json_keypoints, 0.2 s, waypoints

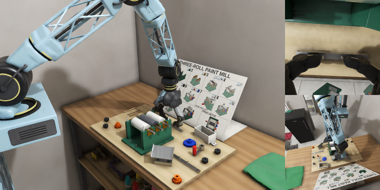R 706 60 34, 0 1 -100, -21 98 1, 47, tips 0 -36 158, 30 122 160, 0 34 160, -30 124 157. Base. Camera 84 -971 720, 39 83 -41, 89 -45 -6
{"arm": {"points": [705.6, 59.2, 153.6, 712.8, 27.3, 33.4, 698.7, 92.5, 33.8], "thumb": [0.0, -36.1, 158.0], "index": [30.3, 121.6, 159.8], "middle": [0.0, 33.9, 159.7], "ring": [-30.3, 124.5, 156.9]}, "base": [0.0, 0.0, 0.000]}

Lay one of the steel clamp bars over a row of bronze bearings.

{"arm": {"points": [704.7, 59.2, 152.9, 711.9, 27.4, 32.7, 697.8, 92.4, 33.1], "thumb": [0.0, -35.6, 157.9], "index": [30.3, 124.6, 156.8], "middle": [0.0, 34.2, 159.8], "ring": [-30.3, 124.6, 156.8]}}
